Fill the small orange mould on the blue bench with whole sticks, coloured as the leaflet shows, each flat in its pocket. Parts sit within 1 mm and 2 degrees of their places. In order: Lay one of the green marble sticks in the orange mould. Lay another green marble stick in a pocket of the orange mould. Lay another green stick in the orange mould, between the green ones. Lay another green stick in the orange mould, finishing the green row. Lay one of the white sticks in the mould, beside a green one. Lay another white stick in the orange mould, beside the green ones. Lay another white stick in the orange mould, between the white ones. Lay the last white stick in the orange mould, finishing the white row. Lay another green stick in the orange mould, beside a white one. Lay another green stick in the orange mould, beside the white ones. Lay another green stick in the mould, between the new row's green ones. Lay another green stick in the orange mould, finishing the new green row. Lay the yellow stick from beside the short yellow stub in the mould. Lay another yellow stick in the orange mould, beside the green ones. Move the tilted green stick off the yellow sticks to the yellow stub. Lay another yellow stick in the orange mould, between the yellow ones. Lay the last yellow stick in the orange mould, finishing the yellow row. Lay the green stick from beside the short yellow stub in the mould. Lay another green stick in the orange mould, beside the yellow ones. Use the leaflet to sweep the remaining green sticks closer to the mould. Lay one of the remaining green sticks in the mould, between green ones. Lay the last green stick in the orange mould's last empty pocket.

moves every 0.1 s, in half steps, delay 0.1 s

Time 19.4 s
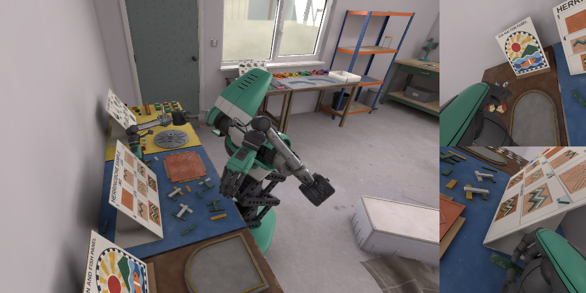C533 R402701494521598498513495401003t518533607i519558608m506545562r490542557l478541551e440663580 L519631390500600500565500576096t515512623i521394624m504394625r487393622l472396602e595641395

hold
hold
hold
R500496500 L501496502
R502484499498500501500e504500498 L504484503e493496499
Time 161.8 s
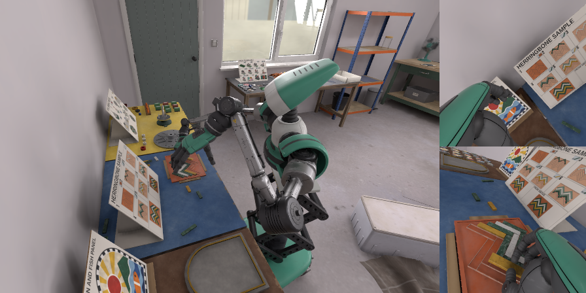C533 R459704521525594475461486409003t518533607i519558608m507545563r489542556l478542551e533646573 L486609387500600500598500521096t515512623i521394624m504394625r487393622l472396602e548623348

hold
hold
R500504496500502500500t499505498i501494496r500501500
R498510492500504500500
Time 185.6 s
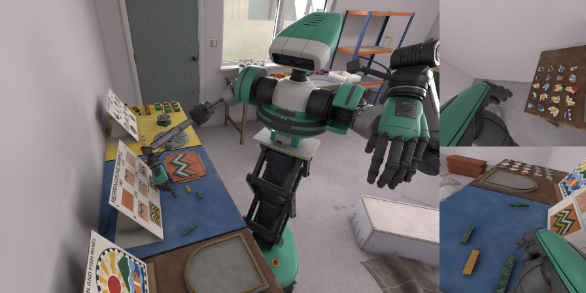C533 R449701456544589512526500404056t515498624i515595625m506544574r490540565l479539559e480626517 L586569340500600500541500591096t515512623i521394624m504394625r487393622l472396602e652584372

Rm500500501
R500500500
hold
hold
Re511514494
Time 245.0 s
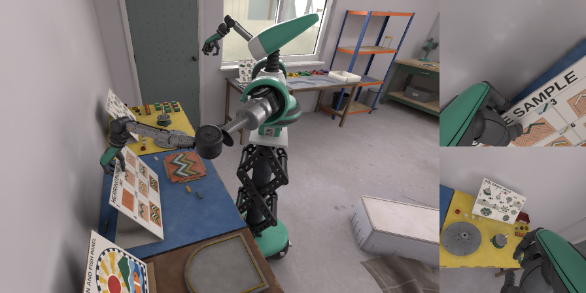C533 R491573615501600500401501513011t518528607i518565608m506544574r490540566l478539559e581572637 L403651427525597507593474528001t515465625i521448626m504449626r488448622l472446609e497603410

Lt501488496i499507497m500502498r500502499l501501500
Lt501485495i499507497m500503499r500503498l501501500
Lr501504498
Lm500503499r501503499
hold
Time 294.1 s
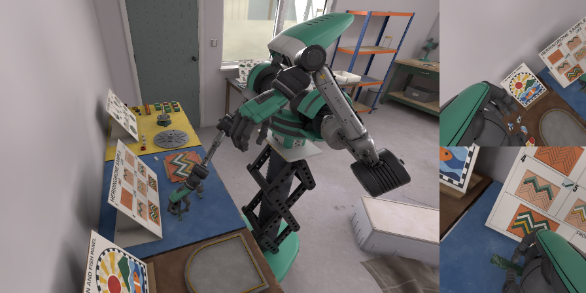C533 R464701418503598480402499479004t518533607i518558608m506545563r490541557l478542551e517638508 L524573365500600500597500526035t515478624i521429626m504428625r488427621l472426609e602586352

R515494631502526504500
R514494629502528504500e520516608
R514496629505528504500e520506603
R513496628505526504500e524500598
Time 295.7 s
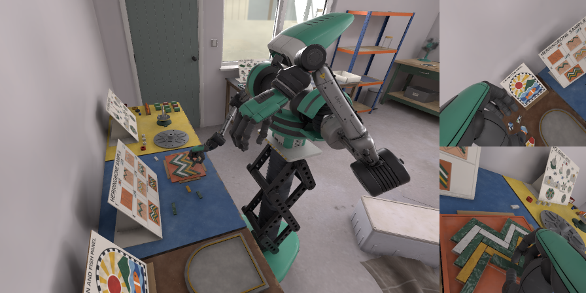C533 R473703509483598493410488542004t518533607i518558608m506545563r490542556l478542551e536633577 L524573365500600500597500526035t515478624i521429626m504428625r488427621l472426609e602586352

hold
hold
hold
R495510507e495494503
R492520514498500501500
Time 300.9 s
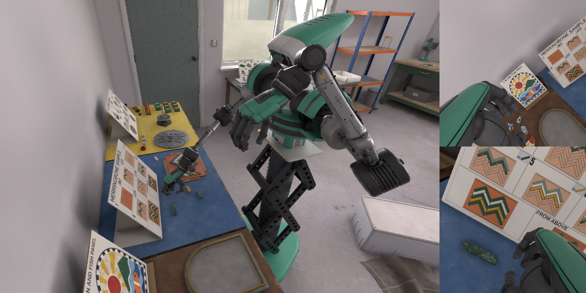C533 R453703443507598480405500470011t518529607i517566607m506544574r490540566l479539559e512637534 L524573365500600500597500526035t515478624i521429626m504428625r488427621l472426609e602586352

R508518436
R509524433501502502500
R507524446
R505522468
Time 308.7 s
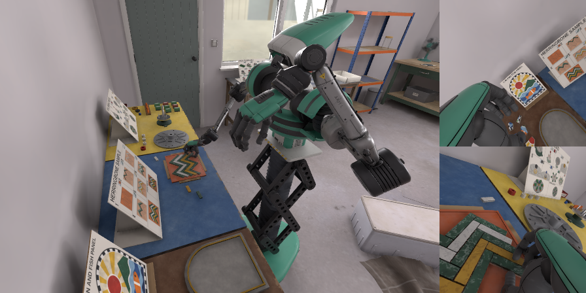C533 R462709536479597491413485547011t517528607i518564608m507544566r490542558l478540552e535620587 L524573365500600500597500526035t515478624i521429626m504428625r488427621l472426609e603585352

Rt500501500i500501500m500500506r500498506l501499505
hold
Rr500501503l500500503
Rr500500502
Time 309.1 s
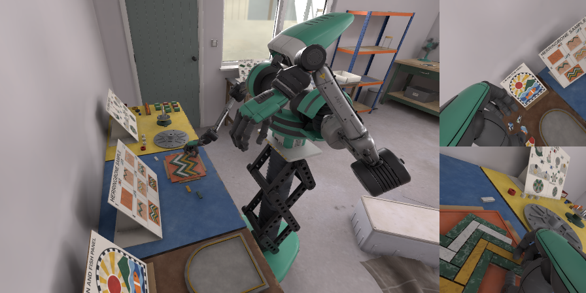C533 R462709536479597491413485547010t518529607i518565608m507544574r490540565l479539558e535620587 L524573365500600500597500526035t515478624i521429626m504428625r488427621l472426609e602585352

Rl500500501
R501486502501500497500
R502462504
R503430510503500494500
R507402517505502488500
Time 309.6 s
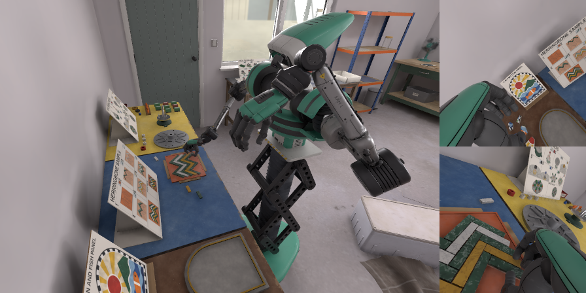C533 R462706536480598491413486547010t518529607i518565608m507544574r490540566l479539559e535617588 L524573365500600500597500526035t515478624i521429626m504428625r488427621l472426609e602585352

R510384522507502483500
R512378526507500480500
R511388524507500480500
R509406520507500483500
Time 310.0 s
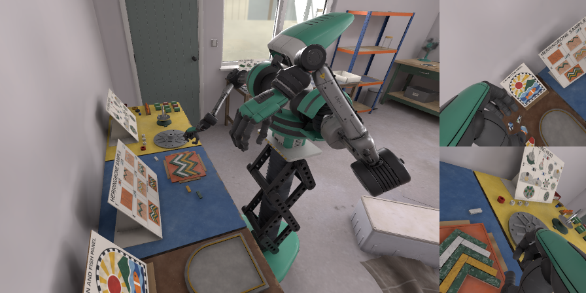C533 R464684540489599496412492547010t518529607i518565608m507544574r490540566l479539559e531597594 L524573365500600500597500526035t515478624i521429626m504428625r488427621l472426609e602585352

R509428516506500485500
R507448512504500491500
R502468508502500495500
hold
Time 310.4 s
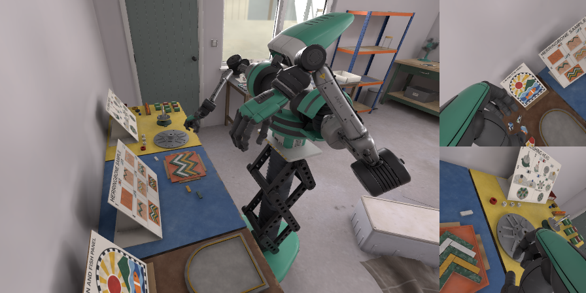C533 R466667544499600500412499547010t518529607i518565608m507544574r490540566l479539559e530577595 L524573365500600500597500526035t515478624i521429626m504428625r488427621l472426609e602585352

hold
hold
hold
R500498500
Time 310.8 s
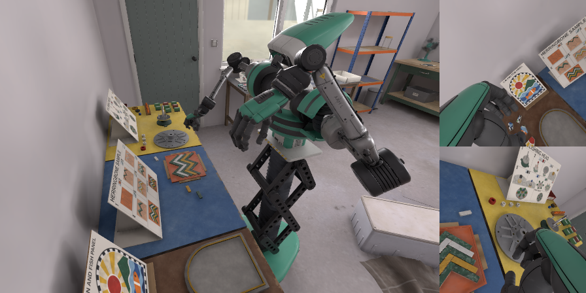C533 R466667544500600500412500547010t518529607i518565608m507544574r490540566l479539559e530577595 L524573365500600500597500526035t515478624i521429626m504428625r488427621l472426609e602585352

hold
hold
R500500500
hold
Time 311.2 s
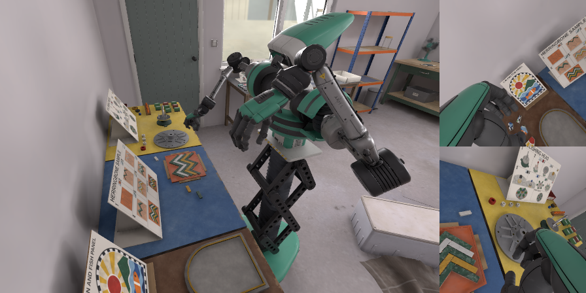C533 R466666544500600500412500547010t518529607i518565608m507544574r490540566l479539559e530577595 L524573365500600500597500526035t515478624i521429626m504428625r488427621l472426609e602585352

hold
hold
hold
hold
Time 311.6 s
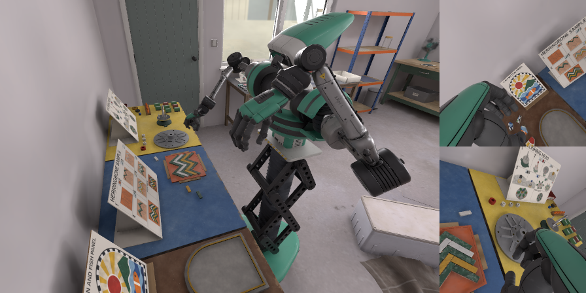C533 R466666544500600500412500547010t518529607i518565608m507544574r490540566l479539559e530577595 L524573365500600500597500526035t515478624i521429626m504428625r488427621l472426609e602585352

done
